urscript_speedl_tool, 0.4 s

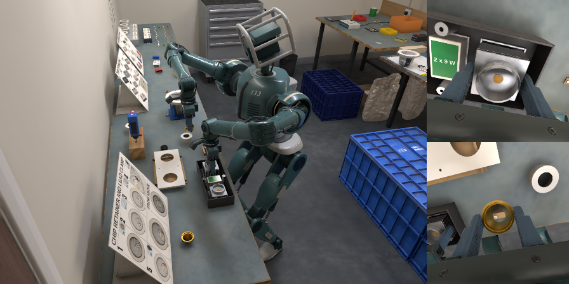R -116 803 1295, -1 100 0, -21 0 98, 44. L -13 914 1131, 0 100 0, -22 0 98, 63. Base. Camera 971, 0 57 82, 100 0 0

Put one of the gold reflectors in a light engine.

speedl(in_tool([0.000, 0.000, 0.000, 0.00, 0.00, 0.00]), a=5) # right
rq_move(167) # right
speedl(in_tool([0.001, 0.002, 0.022, 0.00, 0.00, 0.02]), a=5) # left
rq_move(131) # left
set_base([0.000, 0.000, 0.000])
